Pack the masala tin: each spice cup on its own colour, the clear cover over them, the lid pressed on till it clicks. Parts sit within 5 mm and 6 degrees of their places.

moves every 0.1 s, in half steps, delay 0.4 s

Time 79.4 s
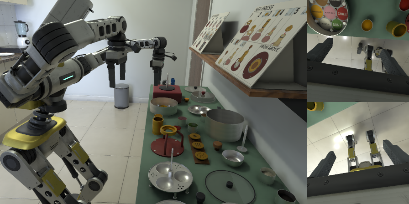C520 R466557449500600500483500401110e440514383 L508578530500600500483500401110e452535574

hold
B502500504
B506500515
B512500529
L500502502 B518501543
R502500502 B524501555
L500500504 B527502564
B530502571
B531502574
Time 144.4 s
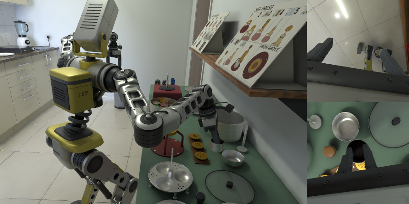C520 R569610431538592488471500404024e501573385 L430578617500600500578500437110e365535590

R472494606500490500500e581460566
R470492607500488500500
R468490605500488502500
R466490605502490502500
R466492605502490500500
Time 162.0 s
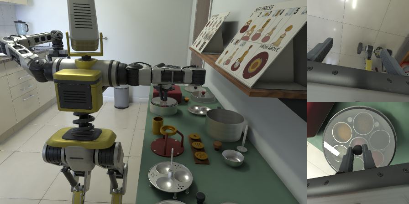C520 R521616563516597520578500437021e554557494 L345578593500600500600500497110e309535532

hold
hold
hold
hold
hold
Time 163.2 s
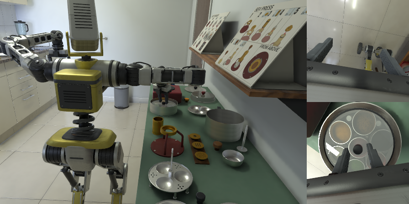C520 R521619563516597520578500437040e554558494 L345578593500600500600500497110e309535532

R575472516494532506500
R578472518494534506500
R578474518494534506500
R576474518496532506500
R571474517496528504500
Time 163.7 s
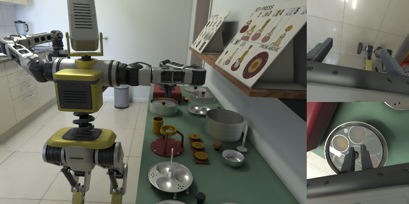C520 R531610565516597516569500428014e554557492 L345578593500600500600500497110e309535532

R555480514498520504500
R535488509500512502500
R516496505
hold
R500500500
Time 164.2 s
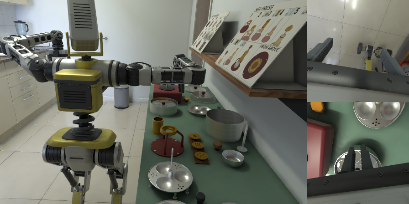C520 R551603570513599507545500411014e554556495 L345578593500600500600500497110e309535532

hold
hold
B505500500
B514500500
B524500500
R500502504498500500500 B533500500
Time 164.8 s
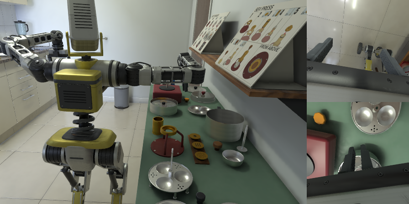C520 R556601571512599506540500408014e554556496 L345578593500600500600500497110e309535532

B542500500
B550500500
B556500500
B561500501
B565500501
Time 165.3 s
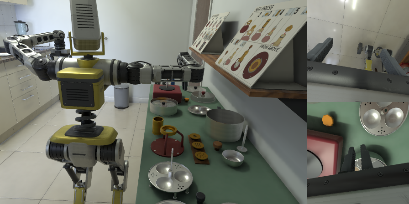C520 R556601578513599506540500408014e554556506 L345578600500600500600500497110e310535541

B568500500
B569500500
B569500500
B567500500
B564500500
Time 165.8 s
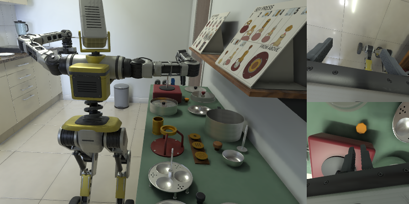C520 R557601611512599505540500408014e555556537 L346578633500600500600500497110e310535571

B559500501
B554500501
B547500500
B539500500
B530500500
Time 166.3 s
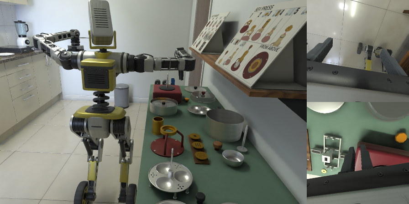C520 R558601648512599505540500408014e556556573 L347578670500600500600500497110e312535608

B521500500
B511500500
hold
hold
hold
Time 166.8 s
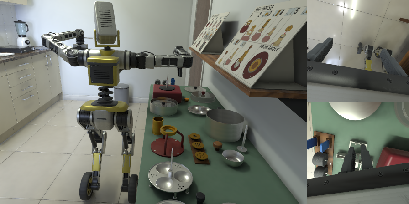C520 R559601672512599505540500408014e557556597 L348578693500600500600500497110e312535632

hold
hold
hold
R508508501500500500532
R518520503500502498500
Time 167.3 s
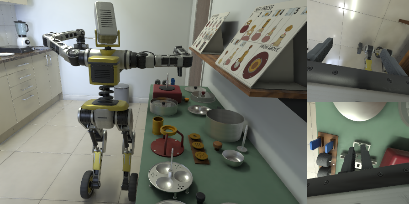C520 R559601674512599505540500408014e557556600 L348578696500600500600500497110e312535634

R533540506502502496500
R545554511502504496500
R563560513504506494500
R575556514503506492500
R585540516503506492500
R590524517503506492500
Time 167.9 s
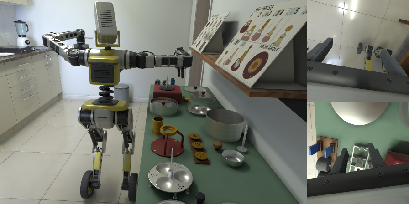C520 R562606675514599506540500408046e557556600 L348578696500600500600500497110e312535634

R587512515503504492500
R581504514503504492500
R559500510
R537498505
R516498503502500498500
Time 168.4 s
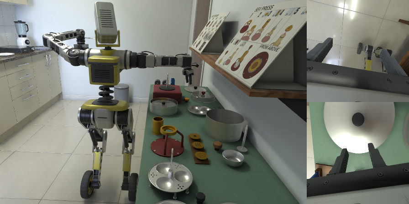C520 R583618679520598507534499406046e556558605 L348578696500600500600500497110e312535634

hold
hold
R500510500
R500522500
R498538500
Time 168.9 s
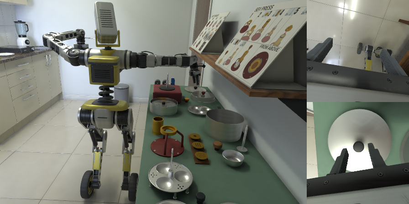C520 R597619681524597508532500405046e555559611 L348578696500600500600500497110e312535634

R498544500
R498538500
R500526500
hold
R500504500
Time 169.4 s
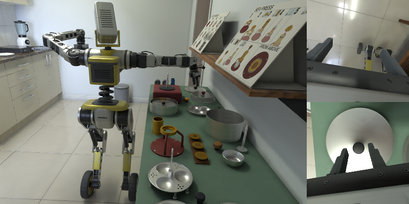C520 R596623681525597508532500405046e555560611 L348578696500600500600500497110e312535634

R500500500
R500500500500500500460
R500500500500500500460
R500500500500500500466
hold
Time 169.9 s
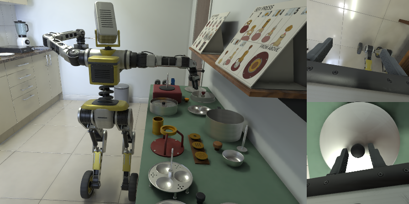C520 R596629681524597508532500405046e554561612 L348578696500600500600500497110e312535634

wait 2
R500486500
R498472498
R484456497
R463448495
R439448489
R424454480
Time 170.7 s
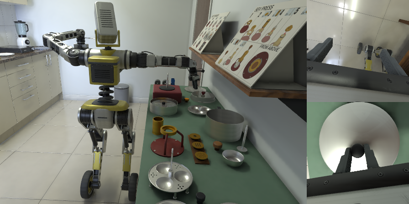C520 R596628681524597508532500405029e554561612 L348578696500600500600500497110e312535634

R429468469
R441478460
R455474459
R463460463
R470442472
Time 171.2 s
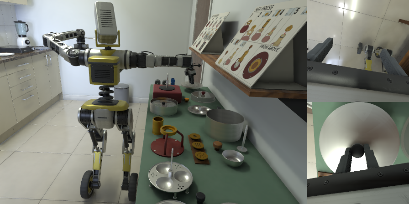C520 R585616678525596509532500405029e556558603 L348578696500600500600500497110e312535634

R473430482
R477440492
R484462497
R490482499
R496494500
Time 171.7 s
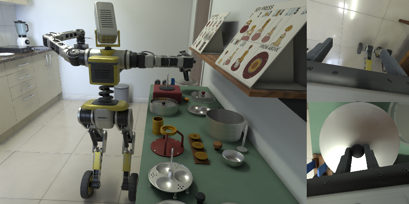C520 R573606669525596509532500405029e557557592 L348578696500600500600500497110e312535634

hold
hold
hold
B499500500
B494500500
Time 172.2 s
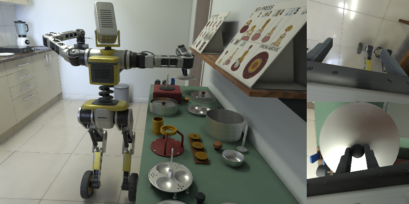C520 R569597668525597508532500405029e557556592 L348578696500600500600500497110e312535634

B486500500
B476500500
B466500500
B457500500
B449500500
B442500500
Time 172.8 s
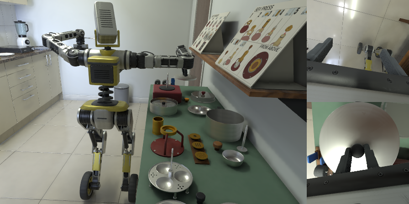C520 R569597665524597508532500405029e557556589 L348578694500600500600500497110e312535632

B437500500
B434500500
B432500500
B432500500
B432500499
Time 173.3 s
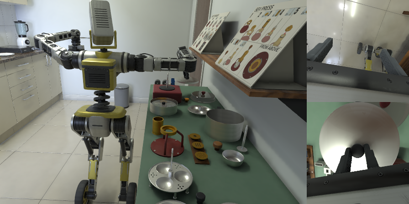C520 R568597638525597508532500405029e556556565 L347578666500600500600500497110e312535608

B435500499
B439500500
B444500500
B450500500
B458500500
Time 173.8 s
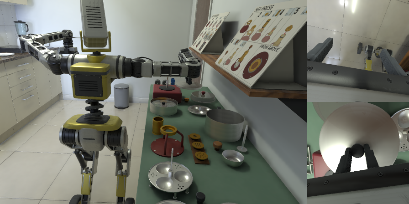C520 R567597601525597508532500405029e555556529 L346578629500600500600500497110e311535571

B467500500
B477500500
B487500500
hold
hold
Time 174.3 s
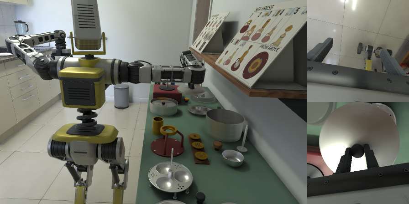C520 R566597573525597509532500405029e555556500 L345578602500600500600500497110e310535542

hold
hold
hold
R488502497
R471506494
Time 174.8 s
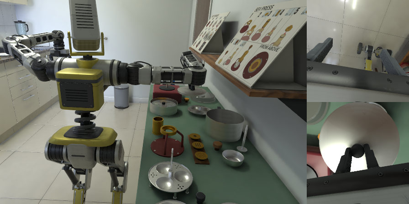C520 R566597569525597508532500405029e554556493 L345578598500600500600500497110e309535536

R445510488
R423516486
R408520483
R402522479
R398524480
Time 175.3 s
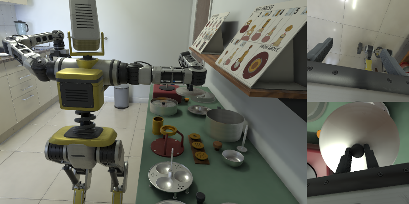C520 R562598568525597508532500405029e554556493 L345578598500600500600500497110e309535536

R400526484
R407530491
R418534498
R440528503
R464518503
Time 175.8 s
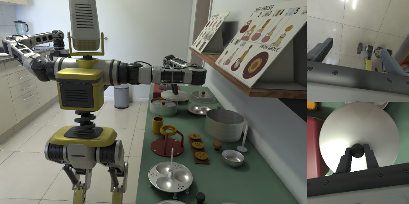C520 R536604563525596509532500405029e554556493 L345578597500600500600500497110e309535536

R484508501
hold
hold
hold
hold
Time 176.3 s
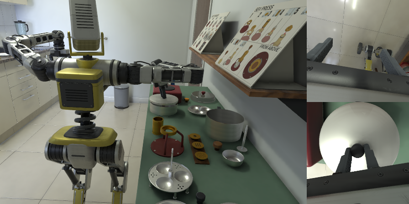C520 R521611563525597508532500405029e554558503 L345578598500600500600500497110e309535536

hold
R502498502
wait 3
R500500500
R504504498
R508508497
R506508498
R500510500
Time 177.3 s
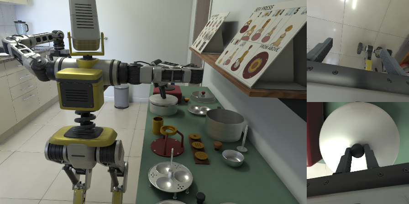C520 R520611563525597508532500405029e554558504 L345578597500600500600500497110e309535536

R498510500
R500510500
R500510500
R500510500
R500508500
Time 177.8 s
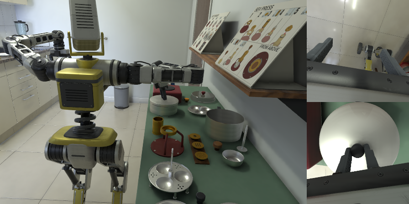C520 R521613563525597508532500405029e554558502 L345578597500600500600500497110e309535536

hold
hold
hold
R500502500
R500506500
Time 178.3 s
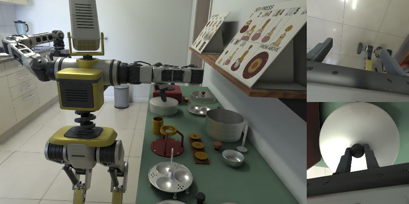C520 R521616563525597508532500405029e554559503 L345578597500600500600500497110e309535536

R500510500
R500516500
R500520500
R500526500
R500530500
R500534500
R500536500
R500538500
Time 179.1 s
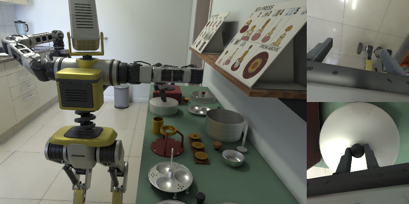C520 R521616563526596509532500405029e554559503 L345578597500600500600500497110e309535536

R502502502500500500500
R500502502498500502500
hold
hold
hold
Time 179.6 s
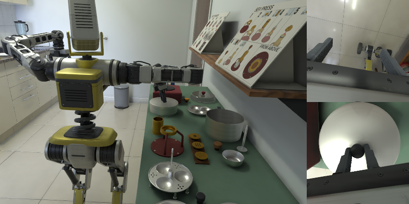C520 R521617563527596509532500405029e554559503 L344578597500600500600500497110e309535536

hold
R500500500 L500502500
hold
hold
hold
hold
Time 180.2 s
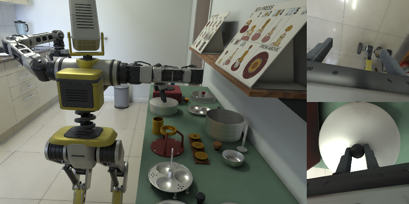C520 R521617563526596509532500405029e554559503 L345578597500600500600500497110e309535536

R500500500500500500517
hold
hold
hold
hold
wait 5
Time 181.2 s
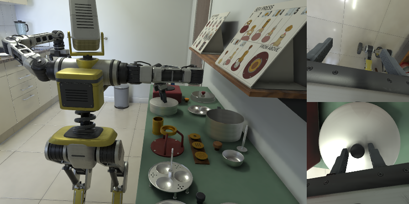C520 R521617563526596509532500405046e554559503 L345578597500600500600500497110e309535536

hold
hold
R498502498498500502500
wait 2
R500490500
R500476500
R494452500
R484434501
R464432501
R444442500
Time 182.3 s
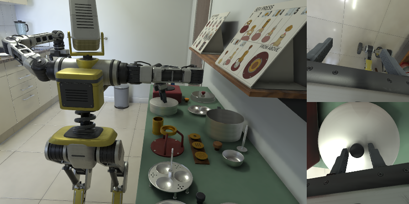C520 R521617563525597508532500405046e554559503 L345578597500600500600500497110e309535536

R422456502
R408468501
R404480501e465490593 Le500500500
R412490503e460474583
R436496501e470470556
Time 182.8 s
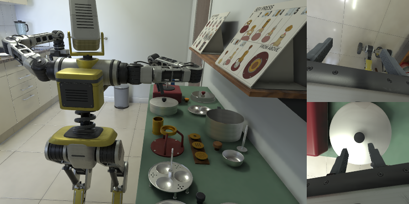C520 R514601563525597508532500405046e552557509 L345578597500600500600500497110e309535536

R460498501e479476534
R482500499e493488513
R494500500
hold
hold
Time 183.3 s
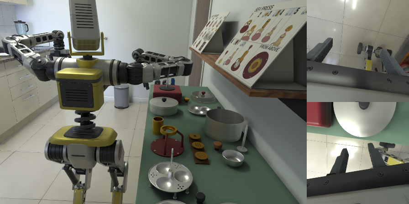C520 R491596563525596508532500405046e544553531 L345578597500600500600500497110e309535536

hold
hold
hold
hold
hold
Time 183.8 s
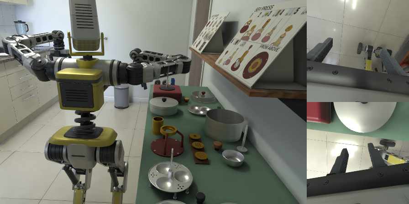C520 R489596563525597508532500405046e542551533 L345578597500600500600500497110e309535536

hold
hold
hold
hold
hold
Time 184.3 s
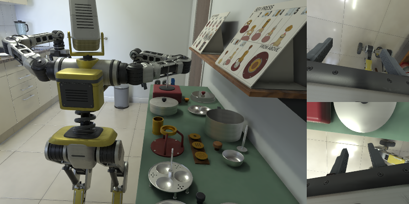C520 R489596563525597508532500405046e542551533 L345578597500600500600500497110e309535536

done
